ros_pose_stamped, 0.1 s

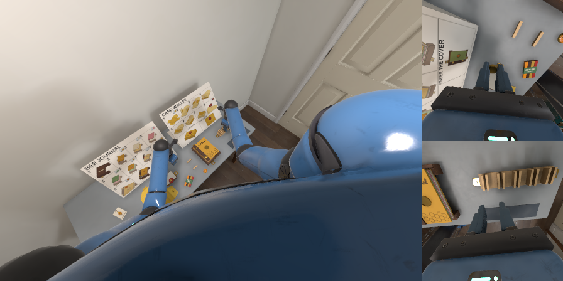R 548 -325 114, 0 -1 -100, 48 -88 0, 30. L 451 95 99, 0 0 -100, -83 -56 0, 18. Base. Camera 90 -23 951, 43 -17 -89, -37 -93 0
right_pose: {position: {x: 0.5484, y: -0.3252, z: 0.1138}, orientation: {x: 0.969, y: 0.248, z: -0.001, w: 0.002}}
right_gripper: {position: 0.0298}
left_pose: {position: {x: 0.4510, y: 0.0955, z: 0.0993}, orientation: {x: -0.883, y: 0.469, z: 0.003, w: 0.001}}
left_gripper: {position: 0.0175}
base: {forward: 0.0000, left: 0.0000, turn_left: 0.000}

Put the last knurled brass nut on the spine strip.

right_pose: {position: {x: 0.5485, y: -0.3253, z: 0.1137}, orientation: {x: 0.969, y: 0.248, z: -0.001, w: 0.002}}
left_pose: {position: {x: 0.4689, y: 0.0423, z: 0.1059}, orientation: {x: -0.895, y: 0.446, z: -0.001, w: 0.001}}
left_gripper: {position: 0.0000}
base: {forward: -0.0001, left: 0.0001, turn_left: 0.000}
